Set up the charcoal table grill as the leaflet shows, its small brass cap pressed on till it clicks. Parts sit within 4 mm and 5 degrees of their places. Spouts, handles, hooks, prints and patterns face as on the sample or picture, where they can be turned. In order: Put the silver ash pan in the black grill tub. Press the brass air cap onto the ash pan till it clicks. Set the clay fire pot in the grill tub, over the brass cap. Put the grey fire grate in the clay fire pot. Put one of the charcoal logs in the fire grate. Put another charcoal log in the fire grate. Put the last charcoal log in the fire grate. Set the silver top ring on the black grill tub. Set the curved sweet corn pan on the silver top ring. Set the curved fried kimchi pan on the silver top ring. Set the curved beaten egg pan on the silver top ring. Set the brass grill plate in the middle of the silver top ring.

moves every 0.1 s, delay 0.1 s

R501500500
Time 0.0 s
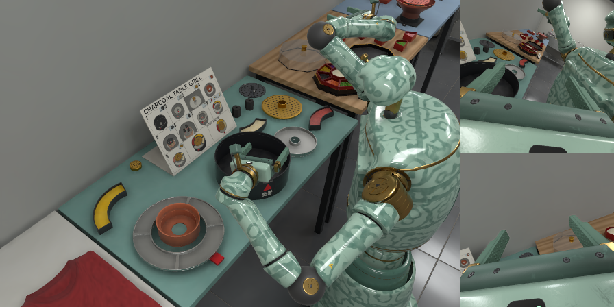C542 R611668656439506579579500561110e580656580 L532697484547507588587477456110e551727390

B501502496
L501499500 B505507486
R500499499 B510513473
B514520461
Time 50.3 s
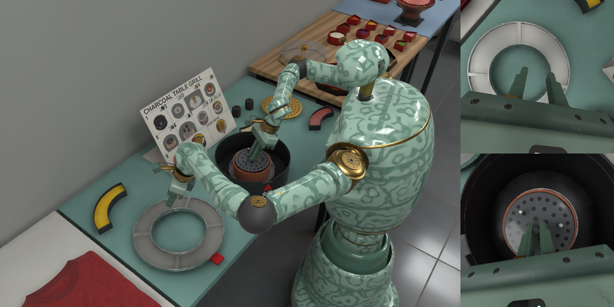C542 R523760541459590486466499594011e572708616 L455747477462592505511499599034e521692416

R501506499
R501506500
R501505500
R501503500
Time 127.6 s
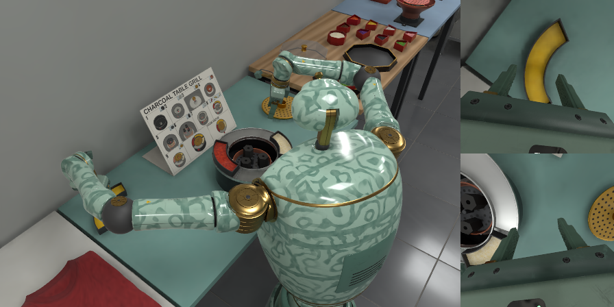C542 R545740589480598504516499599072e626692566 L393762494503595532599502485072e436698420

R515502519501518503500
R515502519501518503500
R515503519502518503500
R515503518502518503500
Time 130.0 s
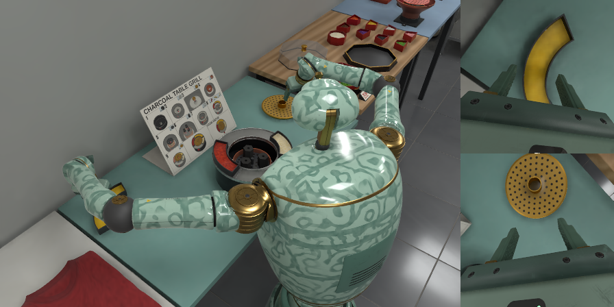C542 R571746622487591538594500533072e641699564 L393770495504595531599500485072e436702424

L501511500
L500506500
hold
L500500499
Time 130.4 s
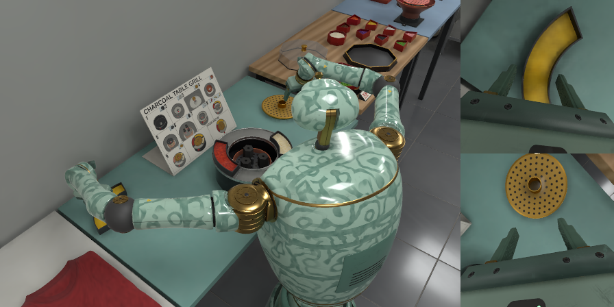C542 R571745622486591538594500533072e641699564 L392775495504595531599501485072e436703425

L501499499500500501460
L501499499500500500460
L500499500500500500460
L500500500500500500490
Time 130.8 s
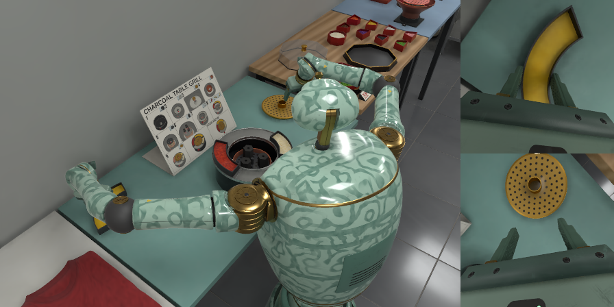C542 R571745622486591538594500533072e641699564 L393775495504595531599501485049e436703425

L500499500500500500490
L500499499500500500490
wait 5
L501495500
L503489501
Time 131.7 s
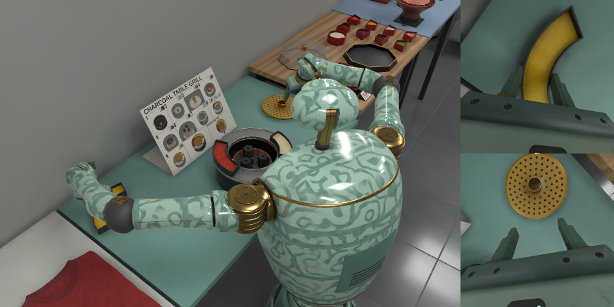C542 R571746622486591538594500533072e641699564 L392775495504595531599501485049e436703424

L510480505500503500500e500489497
L519473510500506500500
L529470517500508500500
L536470521500510499500
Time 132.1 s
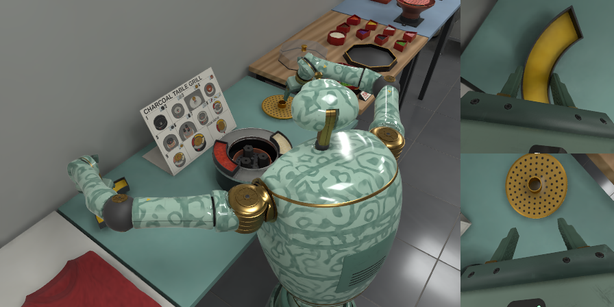C542 R571746622487591538594500533072e641699564 L398766498505595531598502479049e436698423

L540470523500512499500
L541471524500512499500
L542473524500512500500
L542474524500512500500
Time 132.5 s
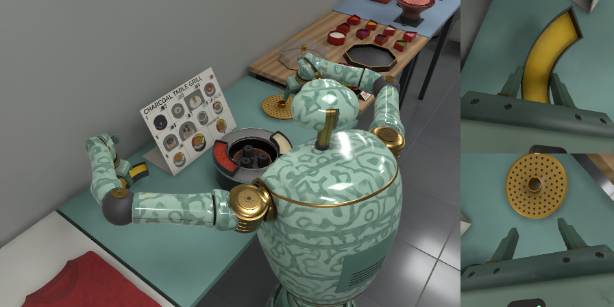C542 R571746622487591538594500533072e641699564 L416753509511595529593501462049e436693426

L543475525500513499500e502486517
L543477525500513499500e503484520
L544478525500512499500
L544480525500512500500
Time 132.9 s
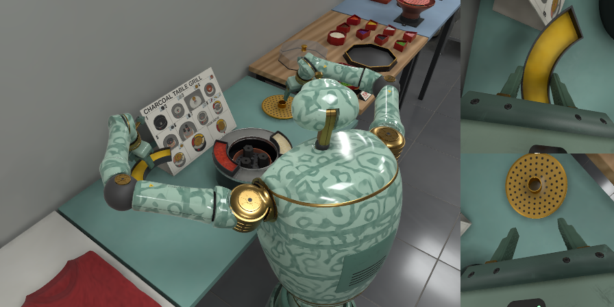C542 R571745622487591538594500533072e641699564 L432744519516595527585501447049e437689433

L544482526500512500500
L545484527501512499500
L545487526500512499500
L545490525500512500500
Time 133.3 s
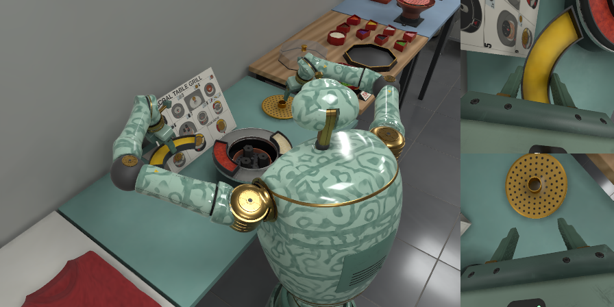C542 R571746622487592538594500533072e641699564 L455736532521595523572500430049e441683449

L544493526500511500500
L544495526500511500500
L543497525501511500500
L542499524501511499500e519496533
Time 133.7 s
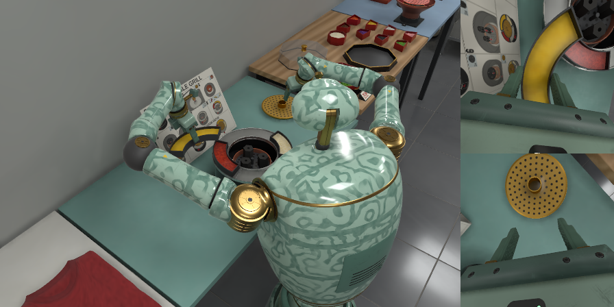C542 R571746622487591538594500533072e641699564 L475734544525595518558500419049e448681464

L541501524500511499500
L541502524500511500500
L541504524500510500500
L539505523501510500500
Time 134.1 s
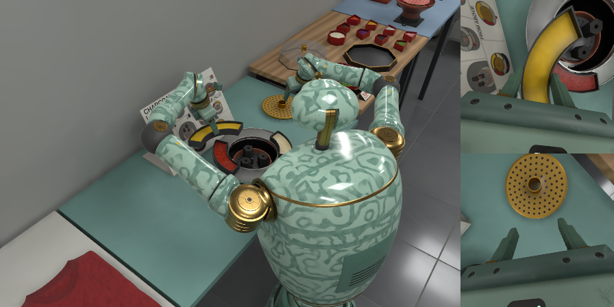C542 R571746622487591538594500533072e641699564 L491735554527595514545500411049e456681476

L538505522501510500500
L537506521500510499500
L536507521500509499500
L532507519501508500500
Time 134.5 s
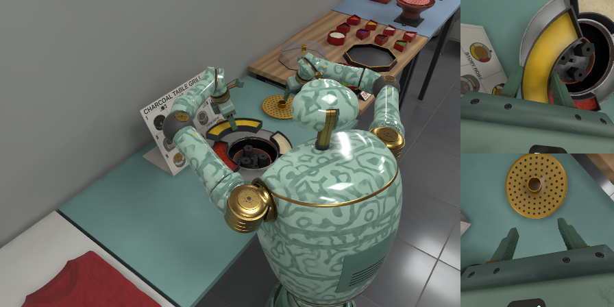C542 R571746622487591538594500533072e641699564 L508738564530595509531499405049e469683490

L523504514501506500500
L514502508500504500500
L506501503
hold
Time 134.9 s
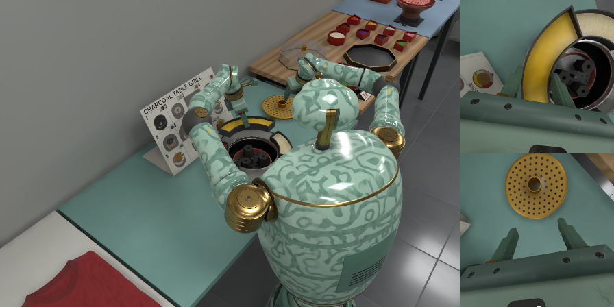C542 R571746622487591538594500533072e641699564 L520740570530595506521499402049e481686498

hold
hold
hold
hold
L499501500
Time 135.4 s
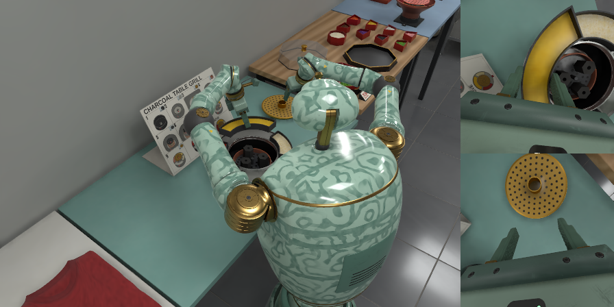C542 R571746622486592538594500533072e641699564 L520741571530595506521499402049e481686498

L499503500
L499507499501500500500
L498509499
L498510499
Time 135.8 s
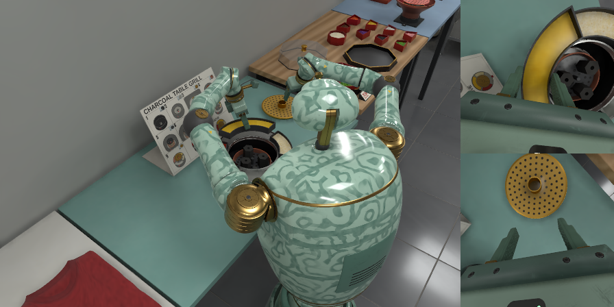C542 R571746622486592538594500533072e641699564 L519744571530595507521500402049e480688498

L499510499
L500509499
L500507499
L500506499
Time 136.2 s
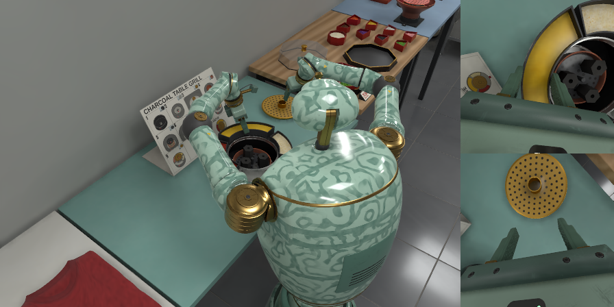C542 R571746622486591538594500533072e641699564 L518748571530595507521500402049e479691498

L500506499
L500504499
L500501499
L500501499500499500500
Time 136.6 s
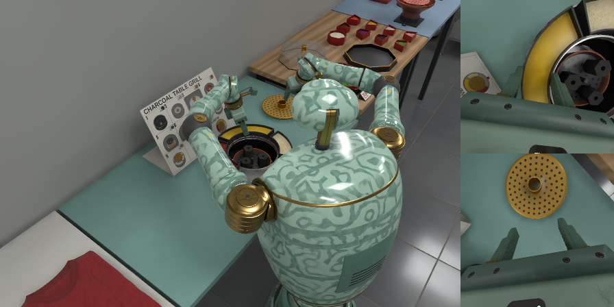C542 R571745622486591538594500533072e641699564 L518750571530595507521501402049e479692498

hold
hold
L500501499500500500523
hold
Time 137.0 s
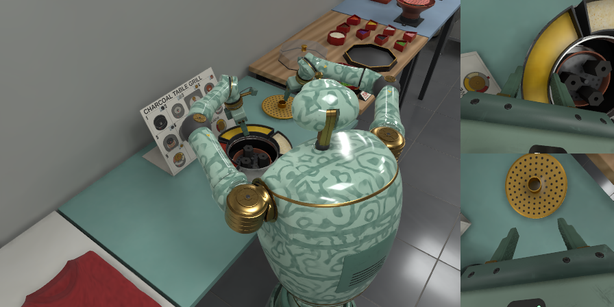C542 R571746622486591538594500533072e641699564 L518750571530595508522501402055e479692498

hold
hold
hold
hold
R498504506501500500500 L500495499
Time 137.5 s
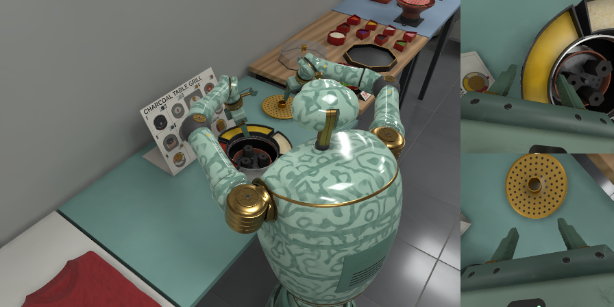C542 R571746622486591538594500533072e641699564 L518751571530595508522501402072e479692498

R496509514502500500489 L500490499
R493516524503500501500 L498484498500499500500
R490522532504500502500 L495480496500496499500
R489524536505500502500 L489482492500491499500
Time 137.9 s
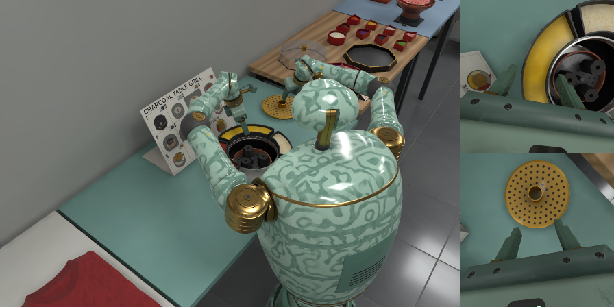C542 R568753632485590541594500533061e635703566 L517744570531595509525501403072e477688496

R489523536505500502500 L484487488500487500500
R491518527504500502500 L480491485500484499500
R494511517503500501500 L477494484500482499500
R498504508 L476496483500482499500
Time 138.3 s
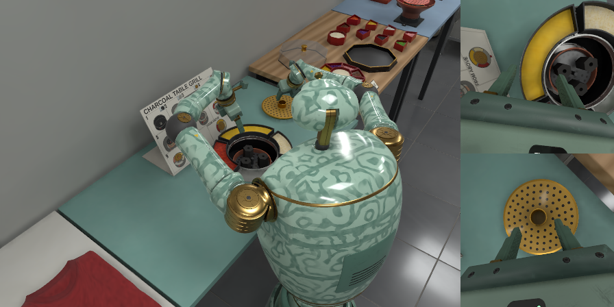C542 R565760644484588545594500533061e626708567 L510741565529594515544501410072e469685490

L476497483500482499500
L477497484500482500500
R500499500501500500500 L476498484500481500500
L476498483500481499500
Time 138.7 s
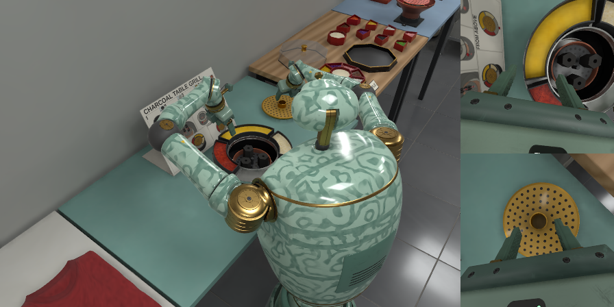C542 R564761645484587547594500533061e623709567 L499739558525594523567501426072e458684480

L476498483500482499500
R501499499 L476499483500482500500
L476500483501482500500
L476500483501482500500e488495476
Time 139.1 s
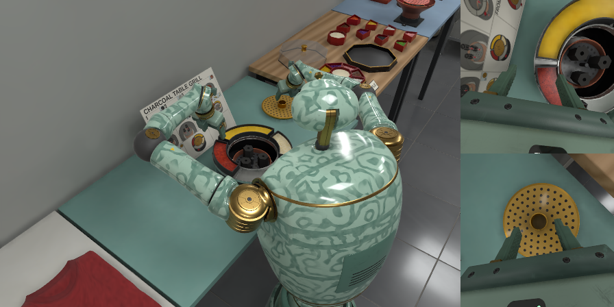C542 R565761645484587547594500533061e624709567 L487739550517593531587500451072e448683466

L475500483500481500500
L475501483500481500500
L475502483500482500500
L476502483501482500500
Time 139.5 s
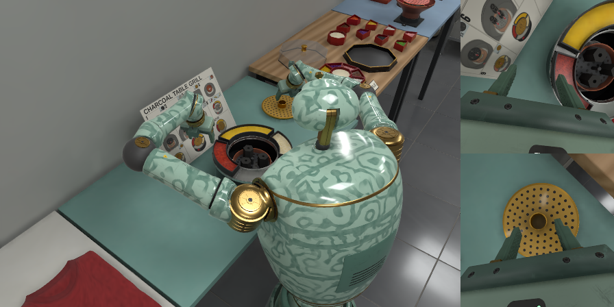C542 R565761645484587547594500533061e624709567 L477740543509593535597500475072e445681458

L476503483501481500500
L475504483500481500500
L475504483500482500500
L476504483501482500500
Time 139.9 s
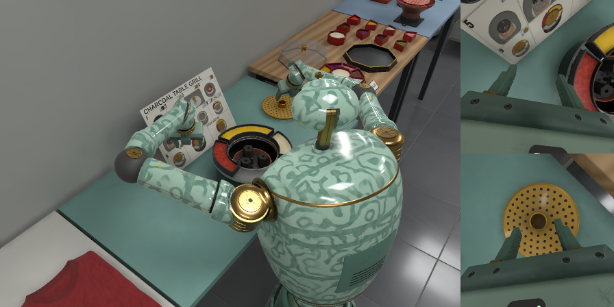C542 R564761645484587547594500533061e624709567 L464741535498593538600500507072e440683446

L476505482501482500500
L476505482500482500500
L475505482500481501500
L476506482500481501500
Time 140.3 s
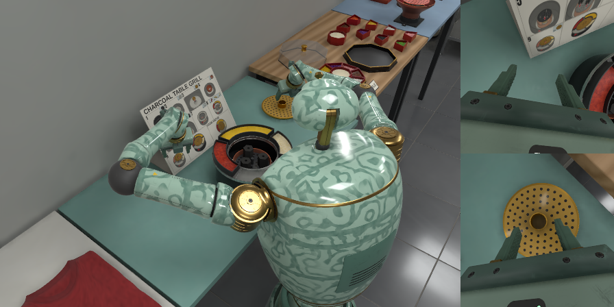C542 R564761645484587547594500533061e624709567 L453744527487592536594499535072e438685438

L476506482501482500500
L477505483501483500500e498500486
L479505484500484501500e500500490
L485503489500488501500
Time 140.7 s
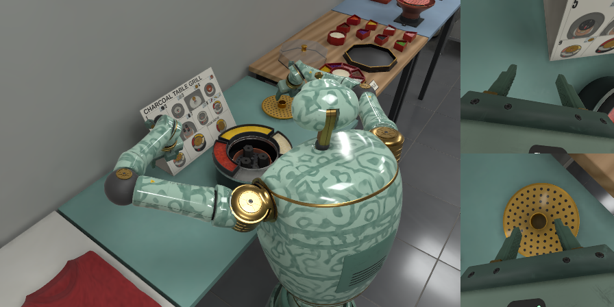C542 R564761645484587547594500533061e624709567 L444746520479592534583499556072e438686433

L491503492500492500500
L495501496
hold
hold
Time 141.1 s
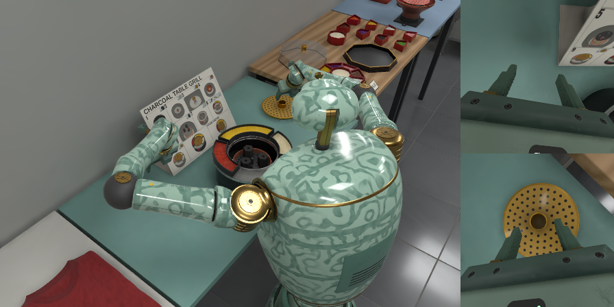C542 R564761645484587547594500533061e624709567 L440747518475592531577499564072e437687430

hold
R499504502
R499509504
R498515506
R497518508
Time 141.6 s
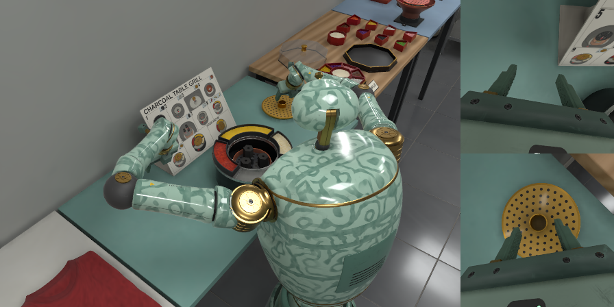C542 R564764646484587547594500533061e621711567 L440747518475592531577499564072e437687430

R498519506
R499516503
R500511500
R501507500
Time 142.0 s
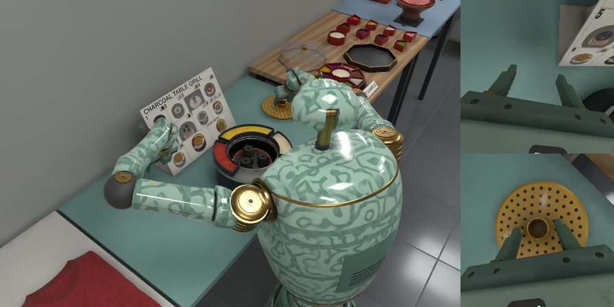C542 R563772649484587547594500533061e616715566 L440747518475592531577499564072e437687430

hold
hold
R500499499500500500460
R501499499500500500460
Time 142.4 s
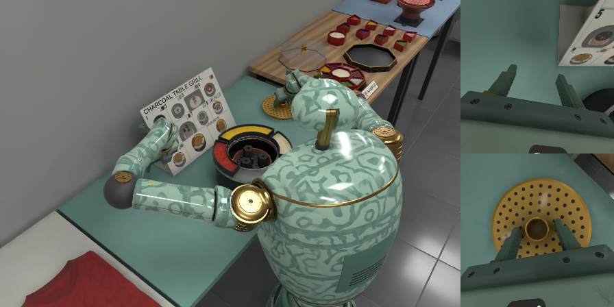C542 R563773649484587547594500533061e616715566 L440747518475592531577499564072e437687430

R501499500500500500460
R500499500500500500490
R500499500500500500490
R500499499500500500490
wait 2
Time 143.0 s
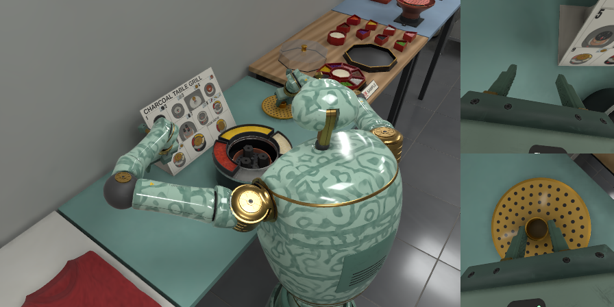C542 R563773649484587547594500533038e616715566 L440747518475592531577499564072e437687430

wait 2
R500495499
R499489497
R497478491500498501500
R495469482500495501500
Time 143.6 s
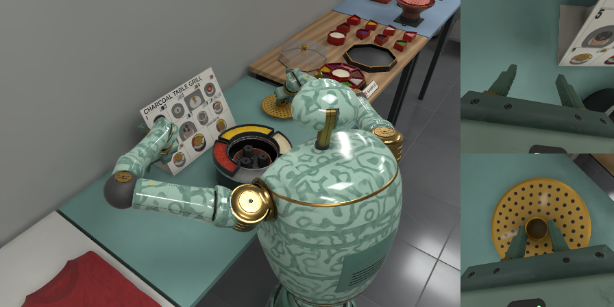C542 R563769647483587546594500534038e619713567 L440747518475592531577499564072e437687430

R491463471500492500500
R487462463500491500500
R485464459500490500500
R485466457500490500500
